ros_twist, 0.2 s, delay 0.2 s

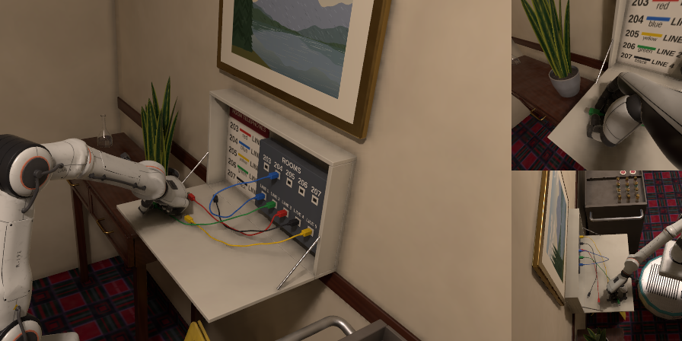R 406 536 -1, -29 46 -84, 85 53 0, 4, tips 25 47 155, 26 82 157, 9 62 105, -14 57 94, -30 55 84. Base. Camera 298 -845 821, 27 86 -44, 96 -26 7

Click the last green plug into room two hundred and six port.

twist: {linear: {x: -0.002, y: 0.000, z: 0.053}, angular: {x: 0.00, y: 0.00, z: 0.00}}
gripper: {position: 0.000}
thumb: {thumb_x: 0.007, thumb_y: 0.050, thumb_z: -0.028}
index: {index_x: 0.011, index_y: -0.048, index_z: -0.037}
middle: {middle_x: 0.001, middle_y: -0.001, middle_z: -0.019}
ring: {ring_x: 0.000, ring_y: 0.000, ring_z: -0.020}
little: {little_x: 0.000, little_y: 0.003, little_z: -0.018}
cmd_vel: {linear: {x: 0.000, y: 0.000}, angular: {z: 0.00}}
